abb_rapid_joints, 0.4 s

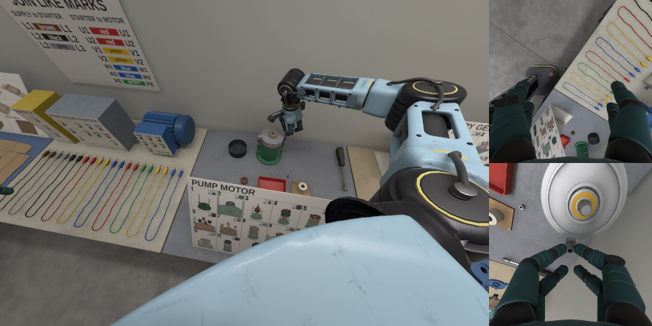R joints 78 65 -94 90 -107 83 -147, 481 -422 166, -2 -24 -97, 100 -9 0, 9, tips 18 -12 132, 19 12 131, -19 12 131, -19 -11 131. L joints 136 83 -123 113 -80 100 29, 398 383 354, 0 0 -100, 100 0 0, 112, tips 19 66 131, 19 -66 131, -19 -66 131, -19 66 131. Torso joints 848. Base. Head -26 57. Camera 116 -30 684, 49 -24 -84, -43 -90 0
T_ROB_R: MoveAbsJ [78.5,65.3,-93.5,90.4,-106.9,83.4,-146.9], vmax, fine, tool0;
T_ROB_R: g_MoveTo 8.6;
T_ROB_R: Set_thumb [18.2,-12.4,131.6];
T_ROB_R: Set_index [18.6,12.5,130.8];
T_ROB_R: Set_middle [-18.6,12.5,130.6];
T_ROB_R: Set_ring [-18.6,-11.3,130.9];
T_ROB_L: MoveAbsJ [136.3,82.5,-123.0,112.7,-79.9,99.9,29.4], vmax, fine, tool0;
T_ROB_L: g_MoveTo 111.7;
T_ROB_L: Set_thumb [18.6,66.1,131.0];
T_ROB_L: Set_index [18.6,-66.1,131.0];
T_ROB_L: Set_middle [-18.6,-66.1,131.0];
T_ROB_L: Set_ring [-18.6,66.1,131.0];
Set_torso [848.0];
Set_base [0.0,0.0,0.0];
Set_head [-25.8,57.3];

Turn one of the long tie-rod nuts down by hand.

T_ROB_R: g_MoveTo 8.9;
T_ROB_R: Set_thumb [18.2,-12.1,131.3];
T_ROB_R: Set_index [18.6,13.5,130.8];
T_ROB_R: Set_middle [-18.6,5.7,130.6];
T_ROB_R: Set_ring [-18.6,-4.6,131.0];
Set_base [-0.1,0.0,0.0];
Set_head [-25.6,57.3];
